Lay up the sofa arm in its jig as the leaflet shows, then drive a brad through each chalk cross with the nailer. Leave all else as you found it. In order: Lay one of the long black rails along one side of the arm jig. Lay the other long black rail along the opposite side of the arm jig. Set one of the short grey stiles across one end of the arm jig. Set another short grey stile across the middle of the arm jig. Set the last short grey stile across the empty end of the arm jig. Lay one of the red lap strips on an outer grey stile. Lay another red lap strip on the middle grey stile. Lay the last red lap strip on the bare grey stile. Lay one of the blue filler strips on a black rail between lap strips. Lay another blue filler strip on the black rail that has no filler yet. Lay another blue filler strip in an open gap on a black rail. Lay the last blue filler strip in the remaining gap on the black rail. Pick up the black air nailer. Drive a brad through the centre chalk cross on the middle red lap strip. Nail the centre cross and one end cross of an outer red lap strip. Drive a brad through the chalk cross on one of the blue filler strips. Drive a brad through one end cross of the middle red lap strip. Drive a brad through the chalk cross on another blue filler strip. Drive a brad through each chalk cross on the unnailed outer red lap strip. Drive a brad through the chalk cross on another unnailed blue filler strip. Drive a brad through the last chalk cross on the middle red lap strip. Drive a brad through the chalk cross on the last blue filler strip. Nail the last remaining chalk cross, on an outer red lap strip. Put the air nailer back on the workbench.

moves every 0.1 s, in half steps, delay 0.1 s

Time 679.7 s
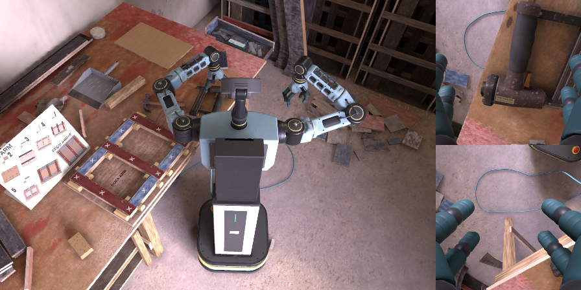C554 R594830553500600499405500469063t519460631i519539631m481540631r481461631e647805506 L501855600510599493403511520111t519566631i519434631m481434631r481566631e438810555

L495486518513518516500e522458507
L494490510508512512500e512472502
L496494504
hold
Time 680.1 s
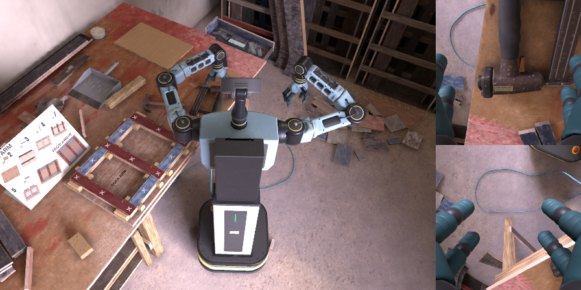C554 R595830553500600499405499469063t519460631i519539631m481540631r481461631e647806506 L500853604501600499405501530111t519566631i519434631m481434631r481566631e440805556

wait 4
L498498496
hold
hold
hold
L498508498t500490500i500510500m500510500r500490500
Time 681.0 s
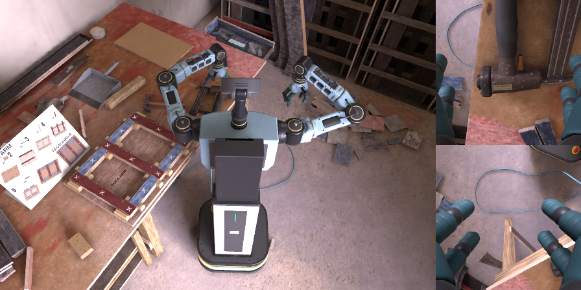C554 R594830553500600499405499469063t519460631i519539631m481540631r481461631e647806506 L500853604500600500405500531111t519566631i519434631m481434631r481566631e440804556

L496520498500500498500t500488500i500512500m500512500r500488500
L496532498500500496500t500489500i500511500m500511500r500489500
L496538498t500489500i500511500m500511500r500489500
L496542498502500494500t500489500i500511500m500511500r500489500
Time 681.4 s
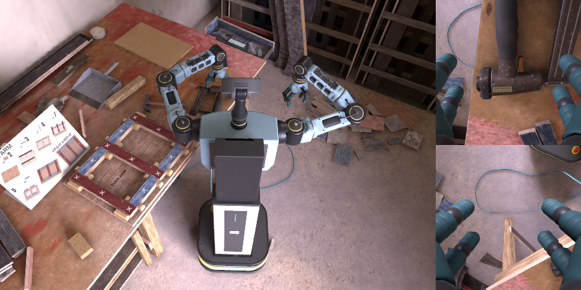C554 R594830553500600499405499469063t519460631i519539631m481540631r481461631e647806506 L500856604501600500405501531091t519553631i519446631m481446631r481554631e439807556

L496544498t500490500i500511500m500511500r500489500
L498544498500500494500t500492500i500514500m500514500r500486500
L498544496t500498500i500503500m500503500r500498500
L498544498500500494500t500490499i500514499m500514499r500486499
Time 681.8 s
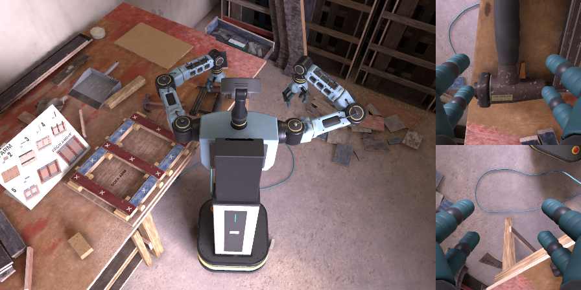C554 R594830553500600499405499469063t519460631i519539631m481540631r481461631e647806506 L500864604504600500405504531066t519541631i519459632m481459632r481541632e438810555

L496544498t500501500i500498500m500498500r500502500
L498544498502500496500
L498544498502500496500t500505500i500494500m500494500r500506500
L498542498
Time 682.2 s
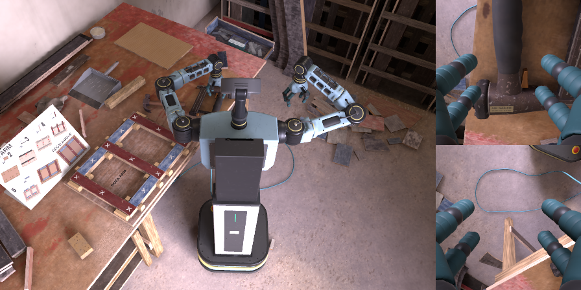C554 R594830553500600499405499469063t519460631i519539631m481540631r481461631e647806506 L500871604506600500405506531064t519541631i519460632m481460632r481540632e437814555

L498542498500500496500e498512498
L500540498e500512498
L500538498
L502538498
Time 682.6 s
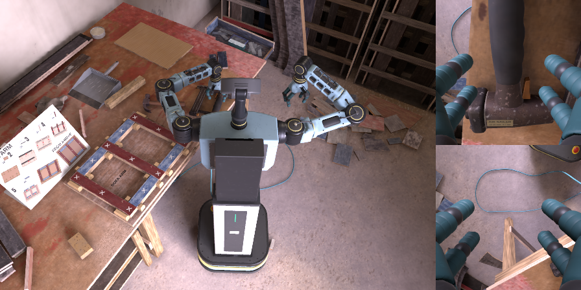C554 R594830553500600499405499469063t519460631i519539631m481540631r481461631e647806506 L500878604508600500405507531067t519542631i519458631m481458631r481542631e437816555

L502538498
L502536498
L502536498t500495500i500504500m500504500r500496500
L502532498
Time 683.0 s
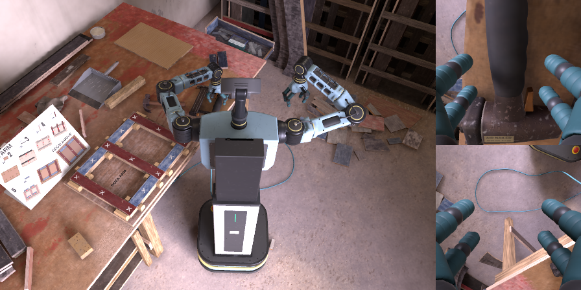C554 R594830553500600499405499469063t519460631i519539631m481540631r481461631e647805506 L500884604508600500405508531067t519542631i519458631m481458631r481542631e438819555

L500526498t500495500i500504500m500504500r500496500
L500518496t500499500i500501500m500501500r500499500
Lt500491499i500514498m500514498r500486498
L500502498t500499500i500502500m500502500r500497500
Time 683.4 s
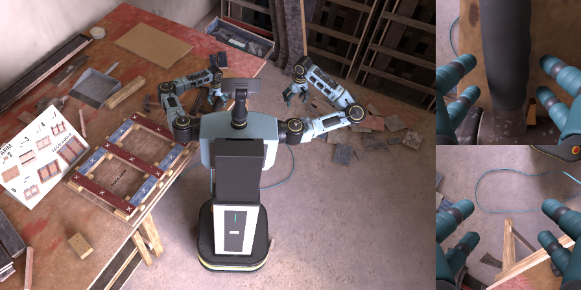C554 R594830553500600499405499469063t519460631i519539631m481540631r481461631e647805506 L500889604508600500405508531058t519537631i519462631m481462631r481538631e438821555

Lt500490499i500514498m500514498r500486498
Lt500496500i500504500m500504500r500496500
Lt500495500i500505500m500505500r500495500
Lt500496501i500499501m500504501r500496501
